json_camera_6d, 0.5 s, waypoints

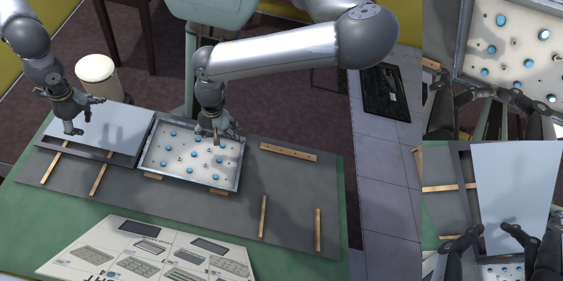R -395 -49 732, -10 47 88, 21 -85 48, 28, tips 0 -24 145, 23 101 131, 0 22 147, -23 101 131. L 15 -15 785, 7 46 88, -100 6 5, 8, tips 0 16 129, 23 -84 143, 0 -10 131, -23 -78 145. Base. Camera 1608, 11 -47 -88
{"right": {"position": [-0.395, -0.049, 0.732], "rotation": [-0.972, -0.236, 0.012, 0.213, -0.852, 0.477], "gripper": 0.028, "thumb": [0.000, -0.024, 0.145], "index": [0.023, 0.101, 0.131], "middle": [0.000, 0.022, 0.147], "ring": [-0.023, 0.101, 0.131]}, "left": {"position": [0.015, -0.015, 0.785], "rotation": [0.030, 0.884, -0.467, -0.997, 0.060, 0.051], "gripper": 0.008, "thumb": [0.000, 0.016, 0.129], "index": [0.023, -0.084, 0.143], "middle": [0.000, -0.010, 0.131], "ring": [-0.023, -0.078, 0.145]}, "base": [0.000, 0.000, 0.000]}

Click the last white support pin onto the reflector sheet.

{"right": {"position": [-0.396, -0.050, 0.732], "rotation": [-0.972, -0.237, 0.011, 0.213, -0.853, 0.477], "gripper": 0.028, "thumb": [0.000, -0.024, 0.145], "index": [0.023, 0.103, 0.128], "middle": [0.000, 0.022, 0.147], "ring": [-0.023, 0.103, 0.128]}, "left": {"position": [-0.082, -0.015, 0.783], "rotation": [-0.202, 0.852, -0.484, -0.977, -0.142, 0.158], "gripper": 0.000, "thumb": [0.000, 0.009, 0.126], "index": [0.023, -0.089, 0.139], "middle": [0.000, 0.001, 0.125], "ring": [-0.023, -0.079, 0.145]}, "base": [0.000, 0.000, 0.000]}
